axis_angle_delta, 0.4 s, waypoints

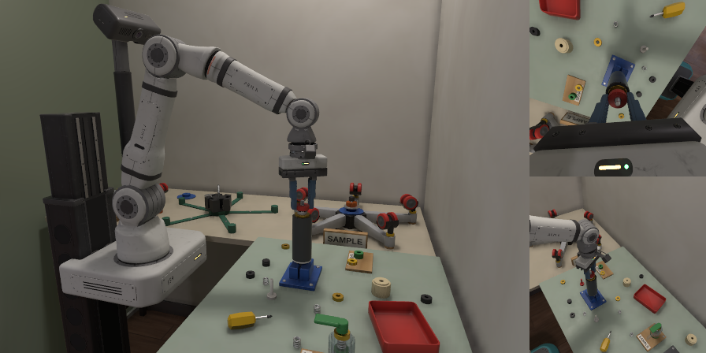R 522 29 201, 0 0 -100, -89 -46 0, 33. Camera 704 -822 465, -30 93 -22, 95 31 -1

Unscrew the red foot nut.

position: 0.1 0.0 0.1; rotation: 0.00 0.02 1.00 53.3; gripper: 0.0
